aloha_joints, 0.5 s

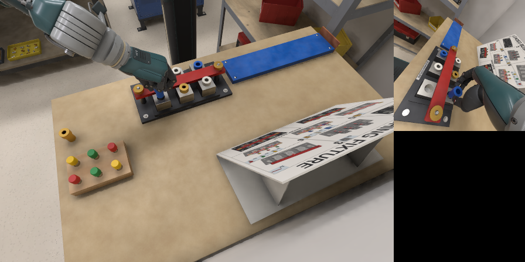R joints 71 85 -80 121 114 -57 -52, 382 -225 951, -1 2 -100, 20 98 2, 20, tips 15 30 124, 24 65 125, 6 65 124, -10 43 56, -22 42 51. Torso joints 698. Base. Camera 757 -259 1386, -43 17 -89, 37 93 0
[1.233, 1.480, -1.389, 2.111, 1.982, -1.003, -0.906, 0.21, 0.015, 0.030, 0.124, 0.024, 0.065, 0.125, 0.006, 0.065, 0.124, -0.010, 0.043, 0.056, -0.022, 0.042, 0.051, 0.698, 0.000, 0.000, 0.000]

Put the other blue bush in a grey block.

[1.213, 1.465, -1.399, 2.083, 2.000, -0.997, -0.931, 0.06, 0.017, 0.043, 0.120, 0.023, 0.056, 0.123, 0.006, 0.060, 0.122, -0.010, 0.042, 0.056, -0.022, 0.042, 0.051, 0.698, 0.000, 0.000, 0.000]
